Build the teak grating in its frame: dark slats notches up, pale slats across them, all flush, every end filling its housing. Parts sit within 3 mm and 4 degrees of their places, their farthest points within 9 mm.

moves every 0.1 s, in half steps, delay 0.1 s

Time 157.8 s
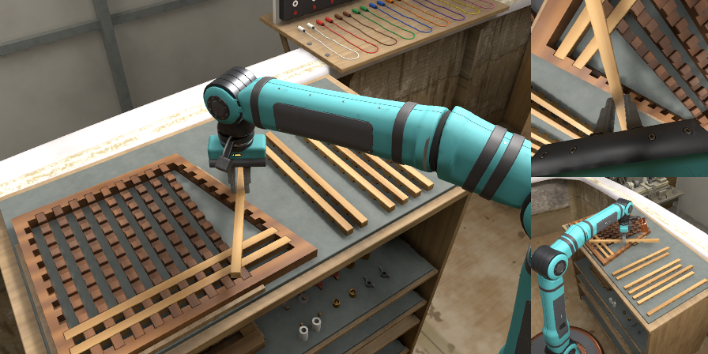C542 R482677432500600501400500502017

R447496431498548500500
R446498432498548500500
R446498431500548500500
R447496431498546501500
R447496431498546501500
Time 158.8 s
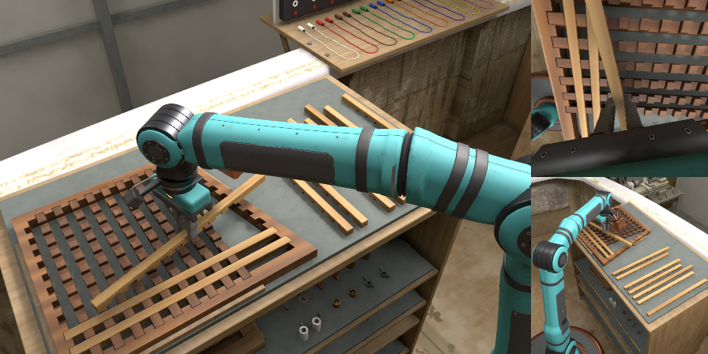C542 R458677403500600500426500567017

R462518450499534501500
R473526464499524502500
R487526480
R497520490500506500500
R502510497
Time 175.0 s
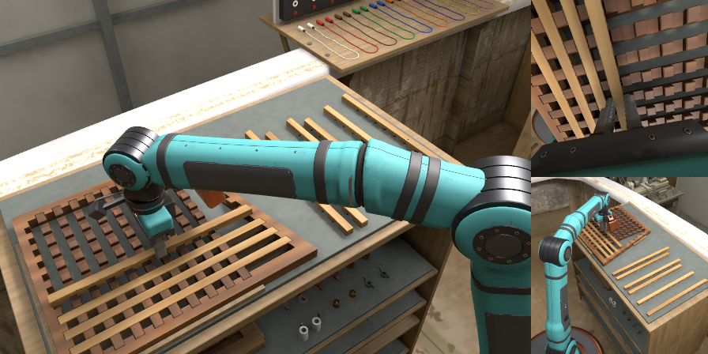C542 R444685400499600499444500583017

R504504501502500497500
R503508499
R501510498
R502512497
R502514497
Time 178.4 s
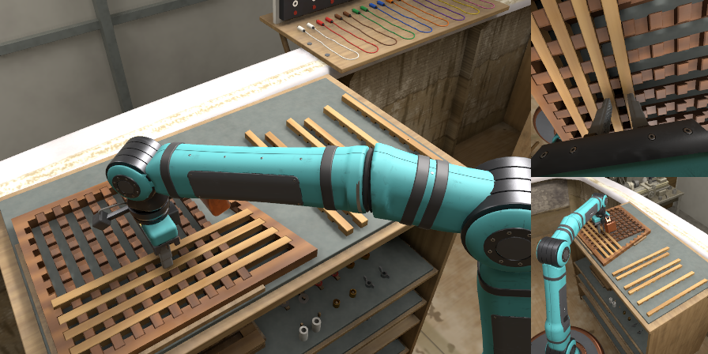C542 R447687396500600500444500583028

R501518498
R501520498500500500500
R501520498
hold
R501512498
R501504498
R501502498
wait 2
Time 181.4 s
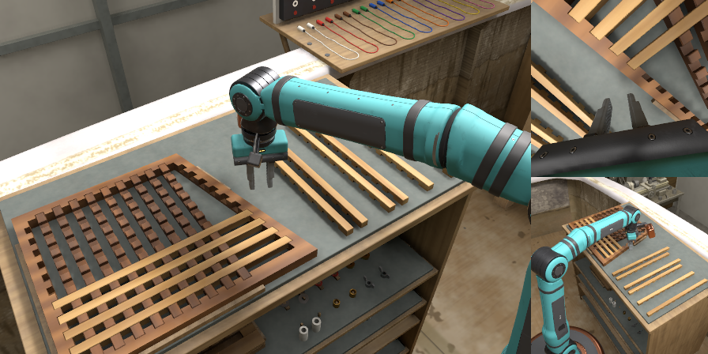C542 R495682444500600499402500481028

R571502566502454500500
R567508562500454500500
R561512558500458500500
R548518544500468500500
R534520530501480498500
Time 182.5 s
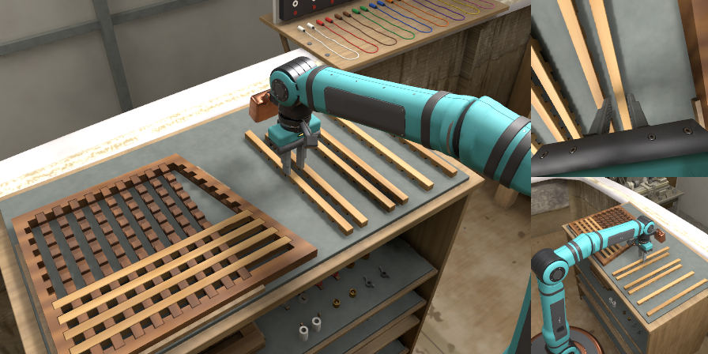C542 R512686461500600500417500444028

hold
hold
R501498498
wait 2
R501508498
R501518498
R501526498
R503524499
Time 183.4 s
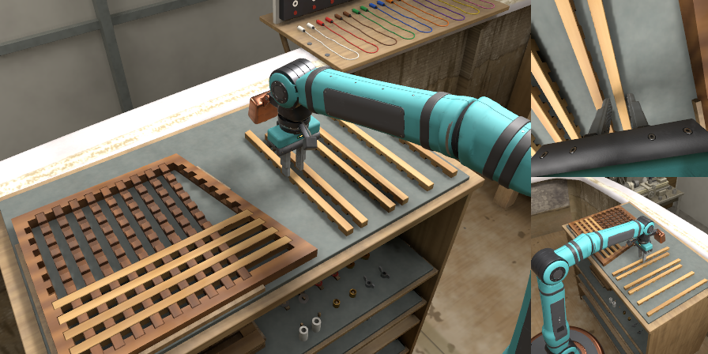C542 R512688460500600500417500444028

R503516499
hold
hold
hold
R501498498500500500472
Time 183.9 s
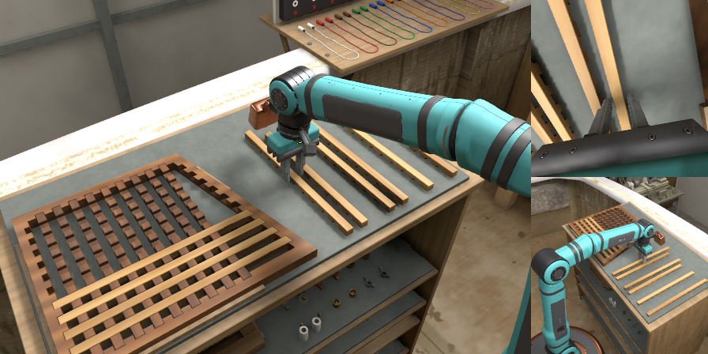C542 R512692460500600500417500444028

hold
hold
hold
R504494498
R504480498
R501462496500502500500
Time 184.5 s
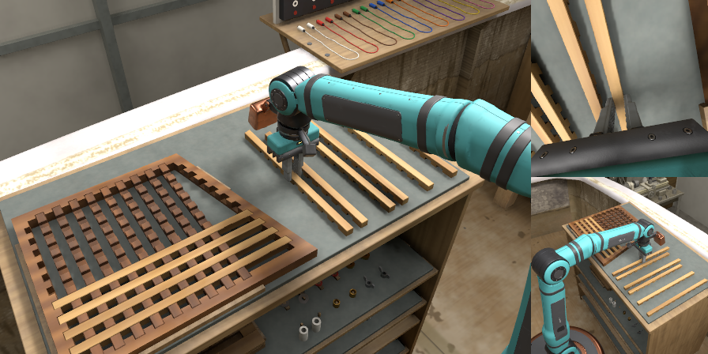C542 R512692460500600500417500444017

R481440485500512500500
R461428472500524500500
R443434456500536500500
R431448448500542500500
R426466444500546500500
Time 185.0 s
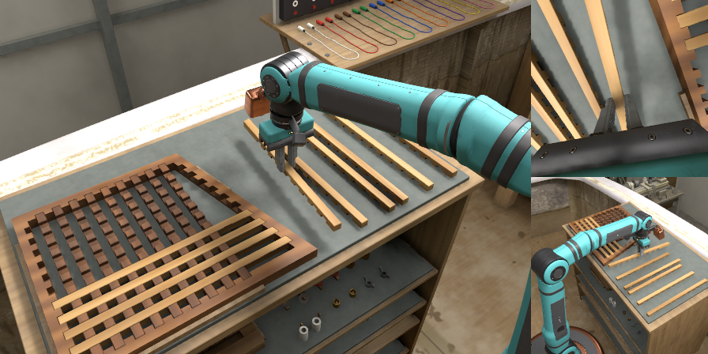C542 R506681456500600500411500454017

R423480441499548502500
R423490441499548502500
R425494442499548502500
R424496442500548500500
R424496442500548500500
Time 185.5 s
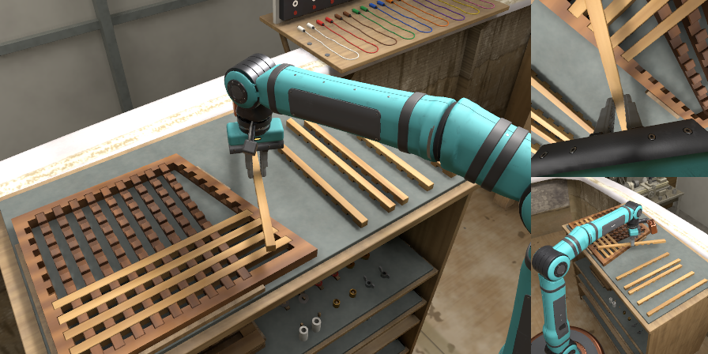C542 R490677444500600500401500488017

R425498440498546500500
R425498442498546502500
R424498441498548502500
R424496441500548502500
R424496440500548500500
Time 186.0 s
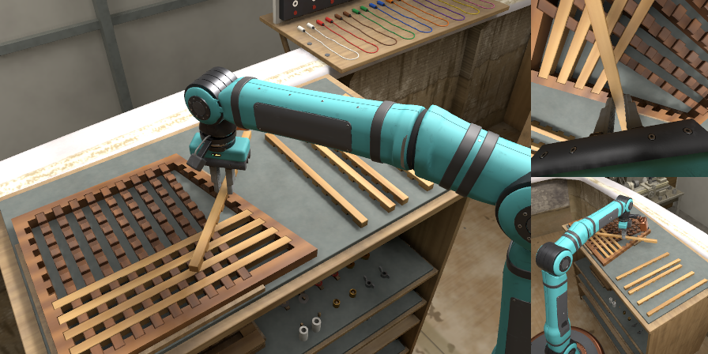C542 R473677432500600500403500523017

R423496443498546501500
R423498442498546501500
R423498442498548501500
R424500440498548501500
R425502442498548501500
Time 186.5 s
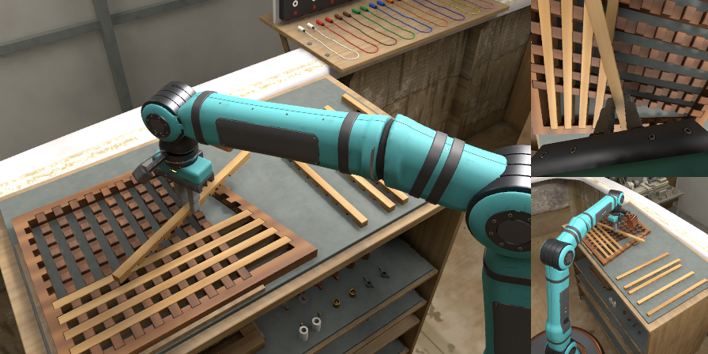C542 R456677420500600500417500556017

R427506443498546501500
R430512447499542501500
R444520457499534501500
R462526468499524502500
R481524483
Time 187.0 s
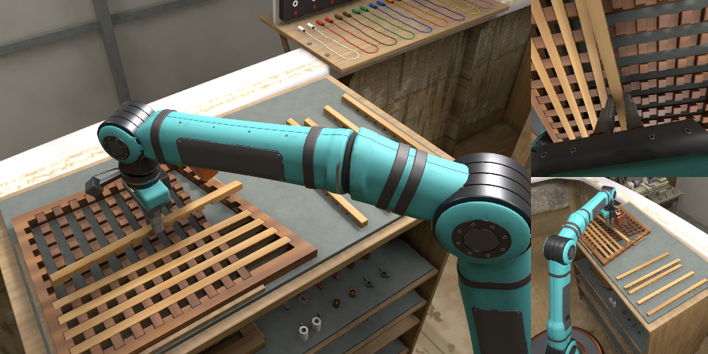C542 R440679409500600499440500580017

R493520493502506501500
hold
hold
hold
hold
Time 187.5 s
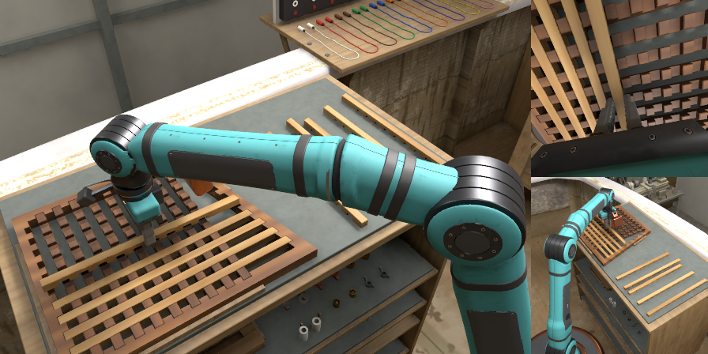C542 R438684407499600500445500583017

R504502498
R504506498
R503508499
R504506501
hold
R506500502
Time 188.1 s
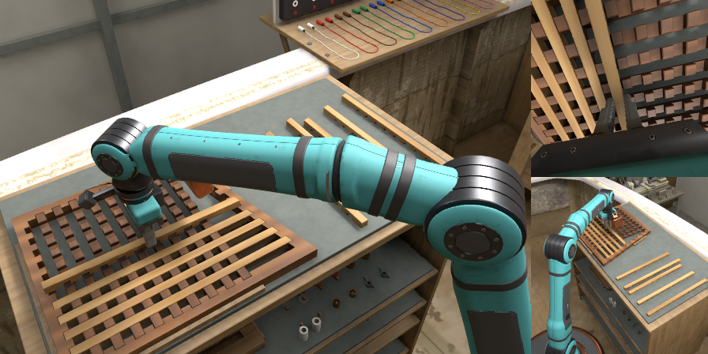C542 R438685407499600500444500583017

R504500501500500500500
R504504501501500498500
R503506499
R503510499
R501514498
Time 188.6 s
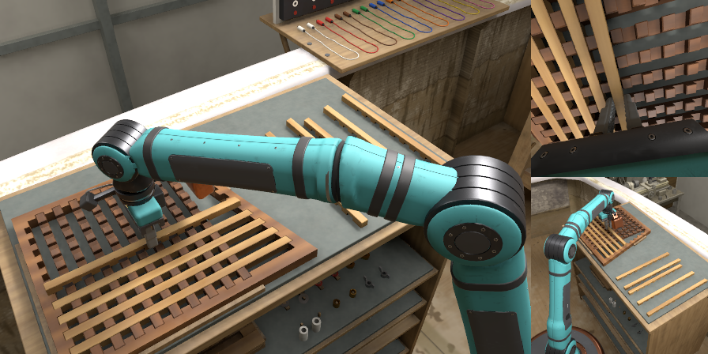C542 R438686407500600500444500583017

R501518498
R501518498
R501518498
hold
hold
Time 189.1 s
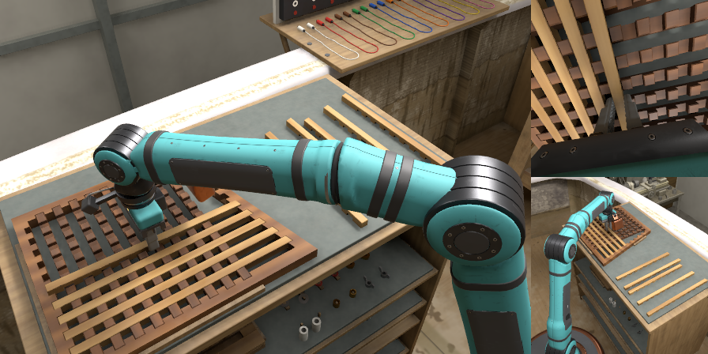C542 R438688407500600500444500583017

R502508497500500500500
R502504497
hold
hold
R503496499
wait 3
R501496498500500500511
hold
hold
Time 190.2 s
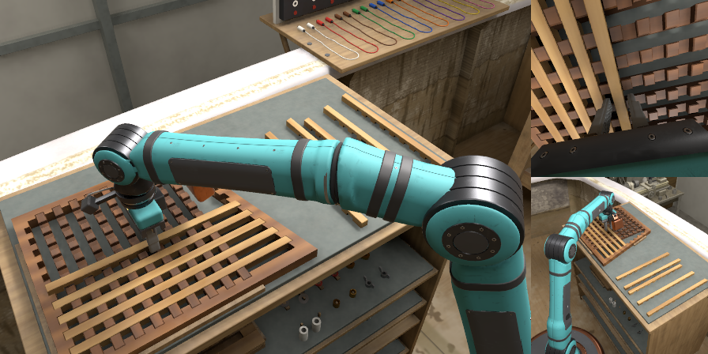C542 R438688407500600500444500583028

R502488497
R502478497
R506476492
R510482485
R514492478
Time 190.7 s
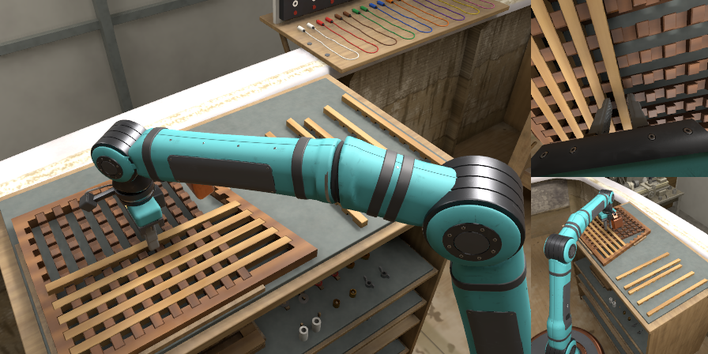C542 R439686406501600500444500583028

R516498477
R511504483499500502500
R507508490
R505512496
R504512498
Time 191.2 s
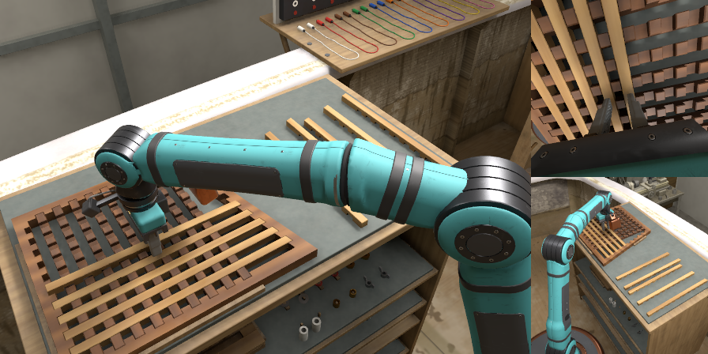C542 R440687403500600500444500583028

R503514499
R503518499
R503520499
R503520499
R503520499
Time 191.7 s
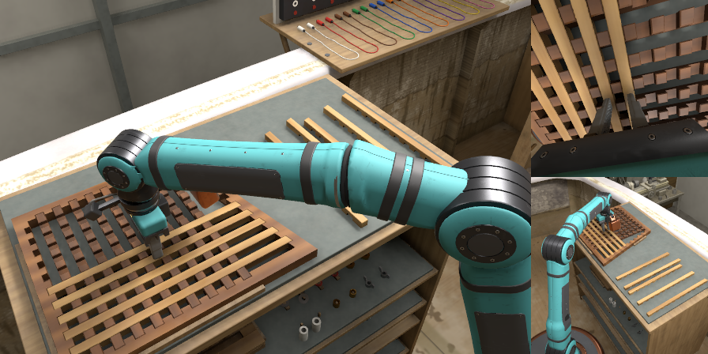C542 R441688403500600500444500583028

hold
R503514499
R503506499
R503502499
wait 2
R504488501
R511474505500496500500
R537464524500488500500
R565462544500480500500
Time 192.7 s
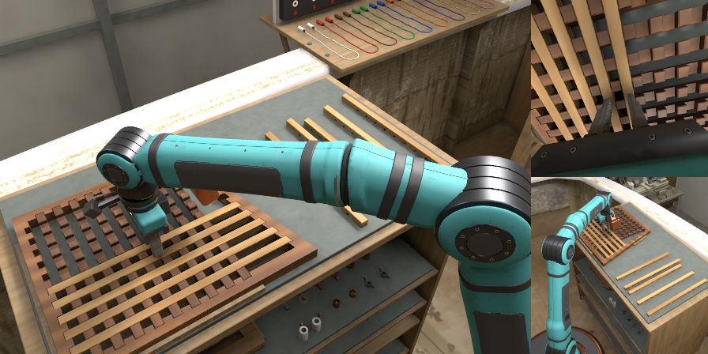C542 R441687404500600500443500582028

R591470562500472500500
R603480570500468500500
R608488576502466501500
R610494578501466501500
R611496578503466500500
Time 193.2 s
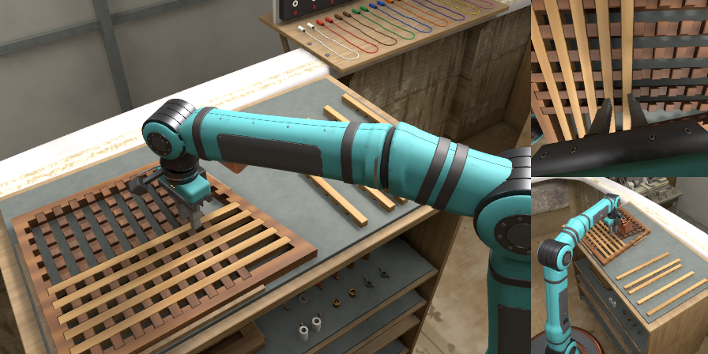C542 R460682418500600500427500569028

R612498577501464499500
R611498577502464499500
R610498578502464499500
R612496578502466499500
R611496578502466499500
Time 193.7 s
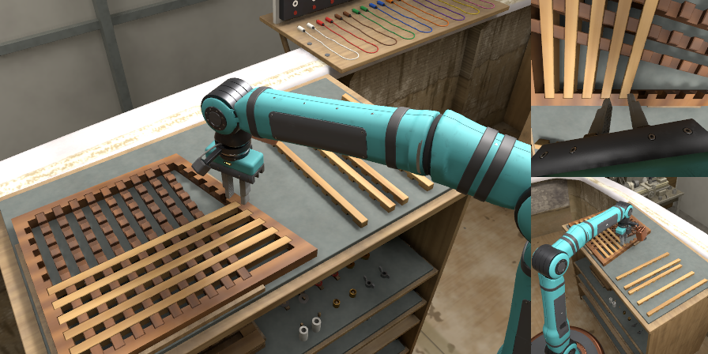C542 R484682435500600500412500547028

R611496579500466500500
R611498578500464500500
R611496578502464499500
R611498578502464499500
R611498577502466500500
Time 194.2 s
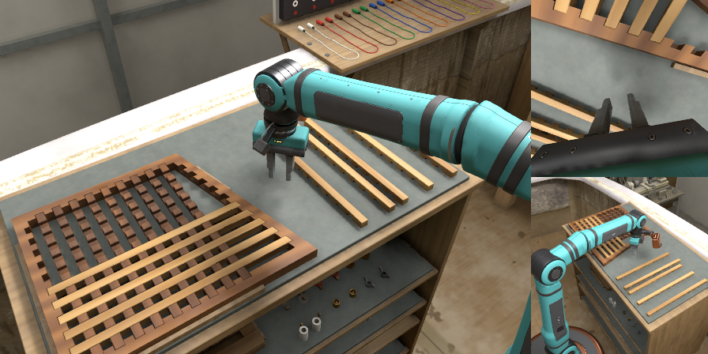C542 R507682451500600500402500522028

R611496578502466500500
R613496579502466500500
R612498578502464500500
R611498577500464498500
R609498577500464498500
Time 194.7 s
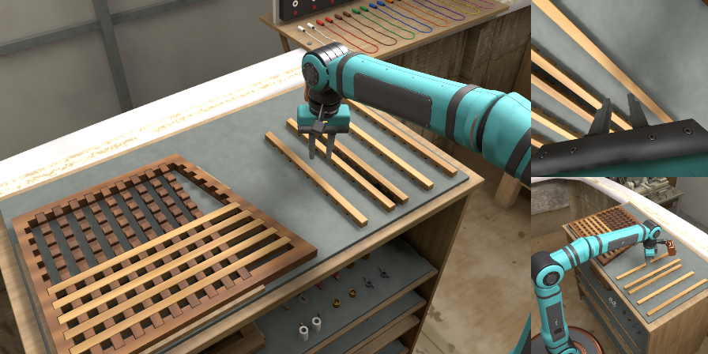C542 R530682468499600500400499496028

R609498579500466498500
R611498580502466500500
R610498578502466500500
R612498578502464500500
R609498578501464498500
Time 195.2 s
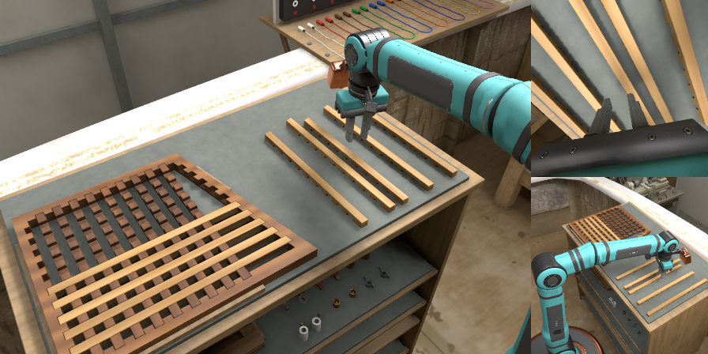C542 R553682485499600500404499471028

R609502577501464498500
R603508571501468498500
R591514564503470499500
R570518548503478499500
R545522531501486498500
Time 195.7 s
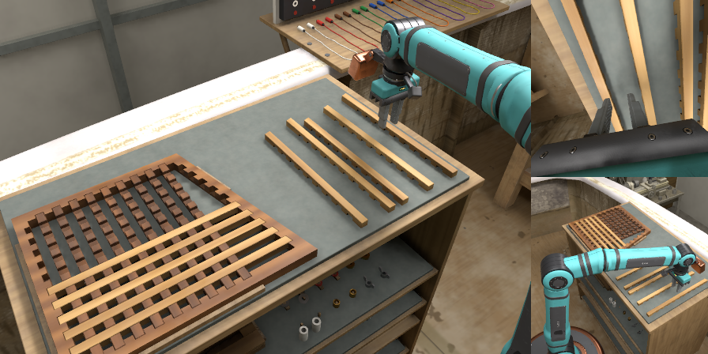C542 R575684501500600500415500448028

R522514514
hold
hold
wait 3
R499498497
hold
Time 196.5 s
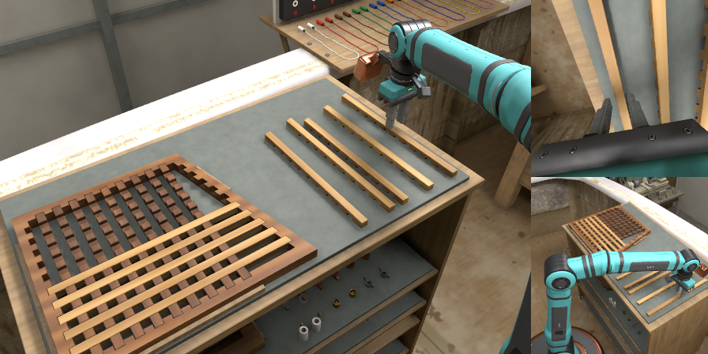C542 R579687504500600500417500445028

hold
R499508497
R499520497
R499526497
R501526498
R501516498
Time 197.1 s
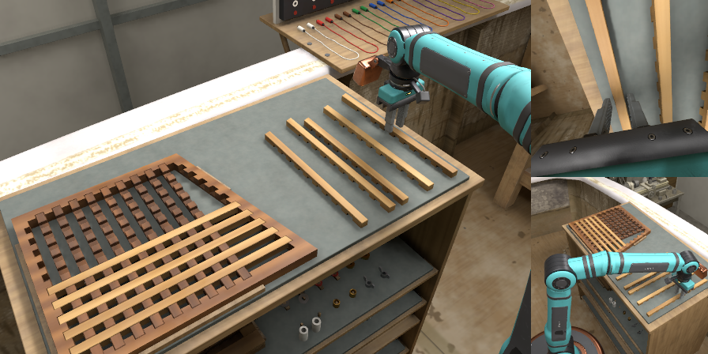C542 R579690504500600500417500445028

hold
hold
hold
R499498497500500500472
hold
hold
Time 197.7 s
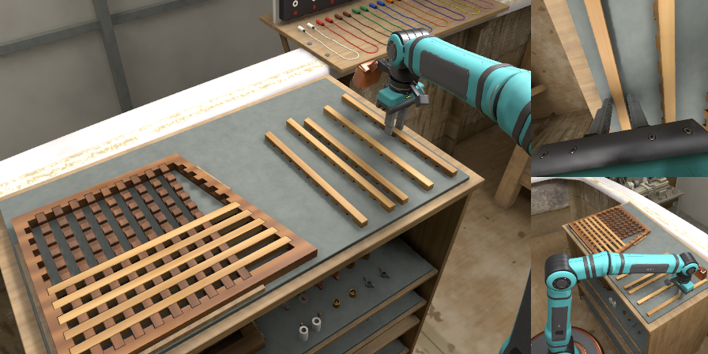C542 R579692504500600500417500445026

hold
R500494500
R500480500
R495464497
R478442483500506500500
R456428468500514500500
